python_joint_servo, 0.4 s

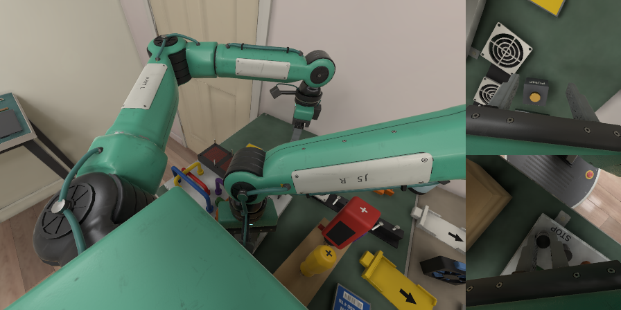R joints 116 -13 -101 116 -62 67 -108, 232 127 49, -12 -13 -98, -72 70 0, 19. L joints 107 43 -101 101 102 -89 -9, 584 209 112, 0 0 -100, 92 40 -1, 72. Torso joints 482. Base. Camera 114 57 475, 51 48 -71, 68 -73 0
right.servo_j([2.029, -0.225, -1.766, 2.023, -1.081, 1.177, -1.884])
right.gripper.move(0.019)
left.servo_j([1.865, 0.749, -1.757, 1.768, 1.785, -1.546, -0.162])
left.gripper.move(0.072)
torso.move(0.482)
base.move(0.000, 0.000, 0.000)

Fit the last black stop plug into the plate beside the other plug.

right.servo_j([2.022, -0.230, -1.776, 2.022, -1.091, 1.170, -1.882])
right.gripper.move(0.000)
left.servo_j([1.865, 0.749, -1.757, 1.767, 1.786, -1.546, -0.163])
